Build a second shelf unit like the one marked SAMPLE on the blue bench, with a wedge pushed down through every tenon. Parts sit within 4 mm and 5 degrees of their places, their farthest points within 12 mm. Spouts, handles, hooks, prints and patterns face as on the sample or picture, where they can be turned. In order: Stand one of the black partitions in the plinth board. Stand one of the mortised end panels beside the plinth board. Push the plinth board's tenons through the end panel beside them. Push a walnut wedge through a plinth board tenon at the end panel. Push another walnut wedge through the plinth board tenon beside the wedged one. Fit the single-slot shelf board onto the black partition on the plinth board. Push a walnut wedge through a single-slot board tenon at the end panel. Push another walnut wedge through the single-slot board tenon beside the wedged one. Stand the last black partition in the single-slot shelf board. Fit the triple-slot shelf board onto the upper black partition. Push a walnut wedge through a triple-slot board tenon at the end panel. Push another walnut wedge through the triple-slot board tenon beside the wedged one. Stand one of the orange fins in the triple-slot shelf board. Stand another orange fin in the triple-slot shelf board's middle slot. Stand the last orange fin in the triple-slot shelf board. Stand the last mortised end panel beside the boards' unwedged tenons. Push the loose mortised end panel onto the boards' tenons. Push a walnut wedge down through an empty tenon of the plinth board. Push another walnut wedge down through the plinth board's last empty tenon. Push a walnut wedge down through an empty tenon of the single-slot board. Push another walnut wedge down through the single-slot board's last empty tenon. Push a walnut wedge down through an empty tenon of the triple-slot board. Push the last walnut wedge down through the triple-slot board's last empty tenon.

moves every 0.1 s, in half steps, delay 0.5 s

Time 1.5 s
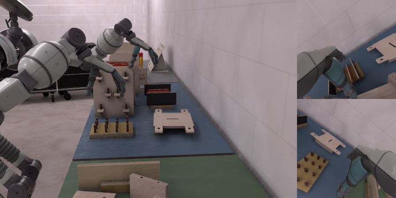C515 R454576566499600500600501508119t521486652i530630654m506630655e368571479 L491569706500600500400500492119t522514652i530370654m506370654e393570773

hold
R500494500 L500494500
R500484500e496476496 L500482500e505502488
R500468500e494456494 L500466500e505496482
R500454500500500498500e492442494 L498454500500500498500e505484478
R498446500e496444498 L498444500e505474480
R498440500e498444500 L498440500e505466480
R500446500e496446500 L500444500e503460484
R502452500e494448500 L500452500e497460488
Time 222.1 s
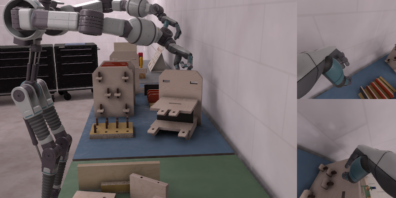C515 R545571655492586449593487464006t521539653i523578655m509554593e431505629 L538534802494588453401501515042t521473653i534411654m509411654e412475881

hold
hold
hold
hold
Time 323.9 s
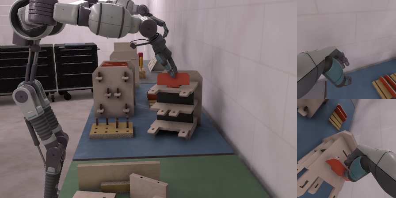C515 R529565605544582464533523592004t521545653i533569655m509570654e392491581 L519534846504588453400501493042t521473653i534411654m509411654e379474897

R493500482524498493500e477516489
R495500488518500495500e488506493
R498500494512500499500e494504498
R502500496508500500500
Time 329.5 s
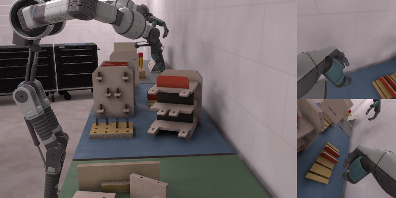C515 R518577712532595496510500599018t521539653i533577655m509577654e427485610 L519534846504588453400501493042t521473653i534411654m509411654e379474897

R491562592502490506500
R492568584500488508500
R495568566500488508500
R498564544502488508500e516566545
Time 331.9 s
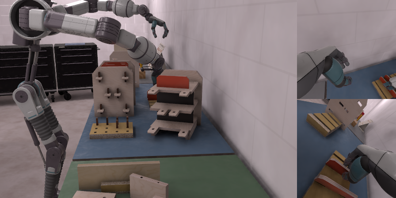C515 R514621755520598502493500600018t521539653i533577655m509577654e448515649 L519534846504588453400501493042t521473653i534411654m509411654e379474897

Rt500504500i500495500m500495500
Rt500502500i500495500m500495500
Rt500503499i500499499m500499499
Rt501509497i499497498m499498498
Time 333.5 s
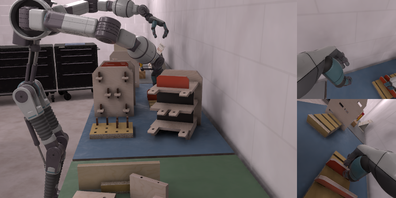C515 R513618755520598502493500600004t521545653i534570655m509571654e448515649 L519535846504588453400500493042t521473653i534411654m509411654e379474897

R509408432494508500500e477434449
R510412424494508502500e471442446
R510416420494508502500e469448446
R512418417494508500500e465452446
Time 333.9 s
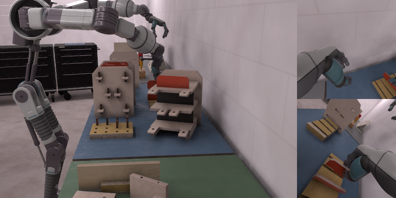C515 R515601750521598499495502600004t521545653i534570655m509571654e448503644 L519534846504588453400501493042t521473653i534411654m509411654e379474897

R510428414494506500500e465460448
R513430411496506500500e463466448
R515434407496506500500e461470450
R515440403494508502500e460476452
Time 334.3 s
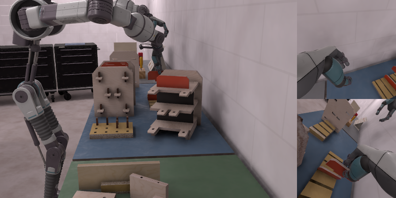C515 R516583736520598494501506600004t521545653i534570655m509571654e443489633 L519534846504588453400500493042t521473653i534411654m509411654e380475897

R515442401494508502500e462480454
R515446399494506500500e464486456
R515452399494506500500e460486456
R517448397496506500500e460482460
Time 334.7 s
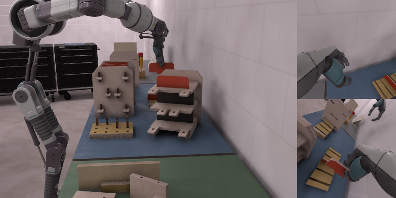C515 R518568718521597490505509599004t521545653i534570655m509571654e435481622 L519534846504588453400501493042t521473653i534411654m509411654e379474897

R515454395496506500500
R515460393494506500500t502513496
R515462395494506500500e469494470
R517466393494508500500e471492475
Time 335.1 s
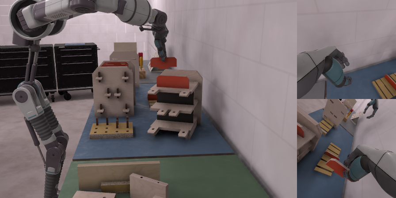C515 R521558698520597486509513599004t521545653i534570655m509571654e427477612 L519535846503588453400500493042t521473653i534411654m509411654e380475897

R518472391494508500500e475496477
R518480391494508500500e477502479
R516488389492508500500e481504481
R518492389492510500500e483506483
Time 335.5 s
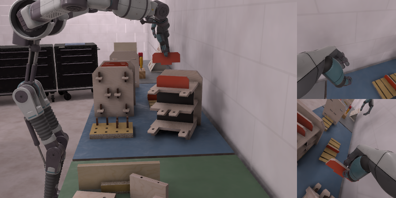C515 R524548676520596482514515598004t522545653i534570655m509571654e419476604 L519534846504588453400501493042t521473653i534411654m509411654e379474897

R518506387492510500500e489506487
R518520391492510500500e493510490
R519530397492510500500e492516492
R515546409492510500500e498520494
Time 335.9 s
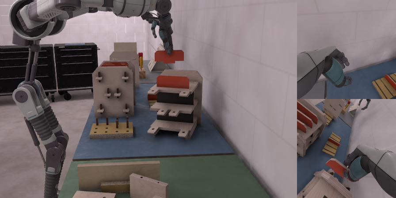C515 R527544654519596478519518597004t522545653i534570655m509570654e414475599 L519535846504588453400500493042t521473653i534411654m509411654e380475897

R514554423492508500500e498522496
R509556450494506498500e500518496
R505556476
R502544494498502500500
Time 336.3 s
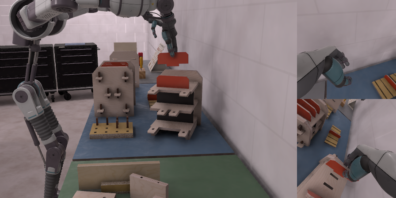C515 R530545631518595472525523594004t522545653i534570655m509570654e411477596 L519534846504588453400501493042t521473653i534411654m509411654e379474897

R500532500
R500516502
hold
hold
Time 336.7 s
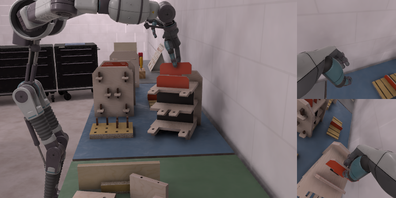C515 R532556617516593468530526592004t522545653i534570655m509570654e411481595 L519534846504588453400500493042t521473653i534411654m509411654e379474897

hold
hold
R500508502502500498500
R502516504504500498500
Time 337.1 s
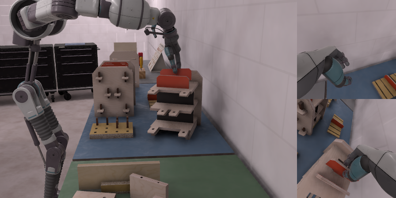C515 R533562617516593467530527591004t522545653i534570655m509570654e411484595 L519534846504588453400500493042t521473653i534411654m509411654e379474897

R502518506
R502512508
R502504508502500500500
R502502504504500500500
R498500496512498497500
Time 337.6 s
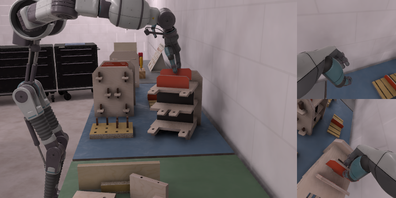C515 R533562617516593468531526591004t522545653i534570655m509570654e411484595 L519534846504588453400501493042t521473653i534411654m509411654e379474897

R493500488520498493500
R489500479526498491500e471524475
R491500480528498491500e475522479
R495500486522498495500e483518487
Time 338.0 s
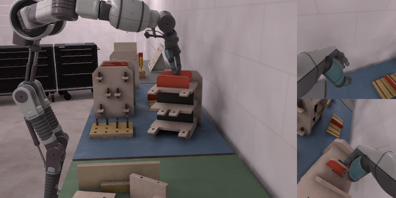C515 R533565618516594469531525592004t522545653i534570655m509571654e412486595 L519534846504588453400501493042t521473653i534411654m509411654e379474897

R497504490514500499500
R500504496508500500500
R502504496506500502500
R502506494506500504500
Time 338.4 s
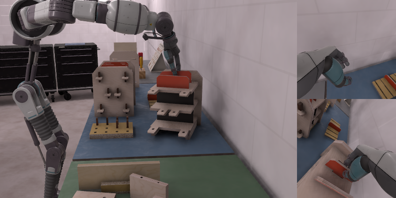C515 R532565617520596481530513594004t522545653i534570655m510571654e408489592 L519535846504588453400500493042t521473653i534411654m509411654e380474897

R504506494506500504500
R504508496504500504500
R504508496502500504500
Ri498493497m499494498
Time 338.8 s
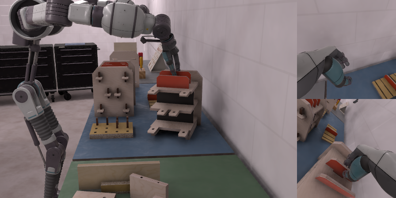C515 R532565615523597492530500595004t521545653i534570655m510571654e406492590 L519534846504588453400501493042t521473653i534411654m509411654e379474897

R502508498500500502500
hold
hold
R502498500496500502500
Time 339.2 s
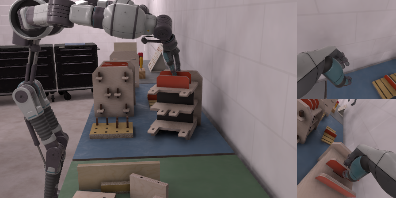C515 R532565614521598496530497595004t521545653i534570655m509570654e408493591 L518534846504588453400501493042t521473653i534411654m509411654e380474897

R502492502492500502500
R504490506490500501500
R502492508486500501500
R499494510484500501500
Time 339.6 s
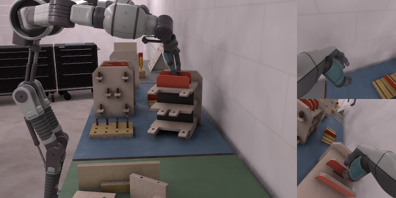C515 R532565614520598497530497595004t521545653i533570654m509570654e409494592 L518534846504588453400501493042t521473653i534411654m509411654e380474897

R499494510484500501500
R500496508484502501500
R502498508484502501500
R502496508484500501500
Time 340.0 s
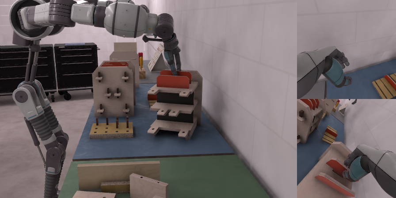C515 R532564614519598493530501595004t521545653i533570654m509570654e409492592 L519534846504588453400500493042t521473653i534411654m509411654e380474897

R502498508484500501500e506478508
R502496506488500499500e504480506
R500496506490500499500
hold
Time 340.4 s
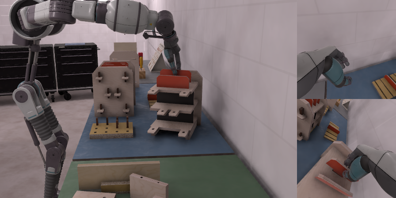C515 R532563616518597482530512595004t521545653i533570654m509570654e409489593 L519534846504588453400501493042t521473653i534411654m509411654e379474897

hold
hold
hold
hold
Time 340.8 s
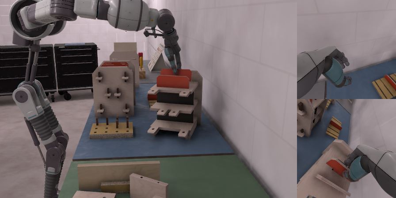C515 R533562617517594472531522593004t521545653i533570654m509570654e410485594 L519534846504588453400500493042t521473653i534411654m509411654e379474897

hold
R500508502498500498500
R500514504496498496500
R498518504496496496500
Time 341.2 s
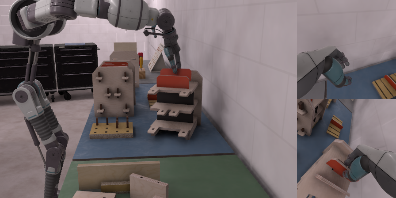C515 R533562617517594470530524592004t521545653i533570654m509570654e410485594 L519534846504588453400501493042t521473653i534411654m509411654e379474897

R500512504
R502508506
R502504508500500498500
R500502504504500496500
R498500496510500497500
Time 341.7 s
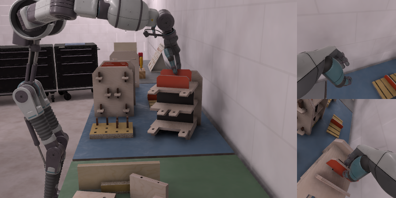C515 R533563617519593469530525592004t521545653i533570654m509570654e410485594 L519534846504588453400501493042t521473653i534411654m509411654e379474897

R495500490518498495500
R491500484524498493500
R491502482526498491500
R493500484522500493500
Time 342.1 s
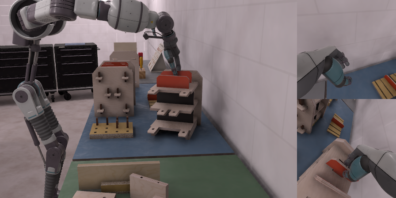C515 R533565618520593468529525592004t521545653i533570654m509570655e410486594 L519534846504588453400501493042t521473653i534411654m509411654e379474897

R497500490516500497500
R498500494510500499500
R502500496508498500500
R502504496506500504500
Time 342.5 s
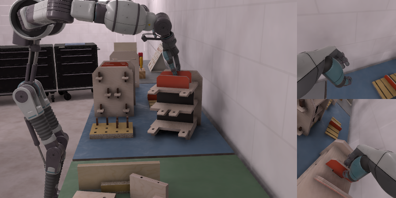C515 R532565617524595478529514595004t521545653i533570654m509571655e407489591 L519534846504588453400501493042t521473653i534411654m509411654e379474897

R504504496504500504500
R504502496504500504500e512496509
R502500496504500504500
R502500496504500504500
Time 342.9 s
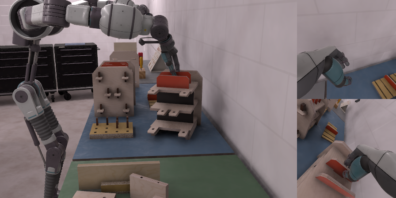C515 R531565615527596490530501596004t521545653i533570654m509571655e403493588 L519534846504588453400501493042t521473653i534411654m509411654e379474897

hold
hold
hold
R500506500
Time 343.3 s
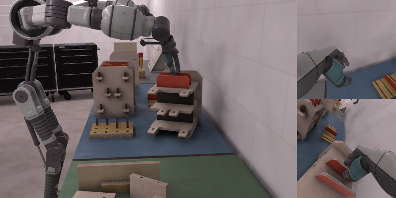C515 R532566614525597494529499596004t521545653i533570654m509571655e405494589 L519534846504588453400501493042t521473653i534411654m509411654e380474897

R500512500t502510497i500495498m499495497
Rt500503499i500498499m500498499
Rt500499500i499500500m500501500
Ri499501500
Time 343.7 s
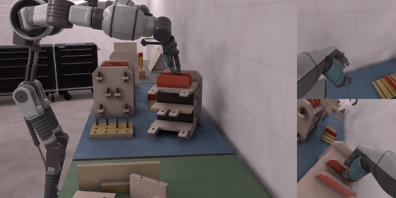C515 R532566614523597496529497596004t521545653i533570654m509571655e407494590 L519534846504588453400501493042t521473653i534411654m509411654e379474897

Rm500501500
R500502500t500499500i500501500m500501500
Rt500497500i500503500m500504500
Rt500495500i500506500m500506500
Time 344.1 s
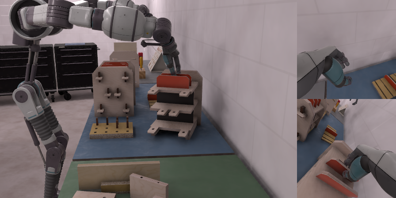C515 R532568614523597495529497596006t521545653i534570654m509571654e407495590 L519534846504588453400501493042t521473653i534411654m509411654e379474897

Ri501505500
Rm500502500
R500498500
R500486500
R500470502
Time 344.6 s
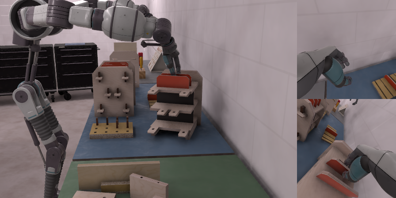C515 R532568614523597495529498596011t521542653i533573654m509574655e407495590 L519534846504588453400500493042t521473653i534411654m509411654e380474897

R500444504
R497428514500498500500e492472498
R493438552500496500500e496468500
R487462591500492502500e502474504
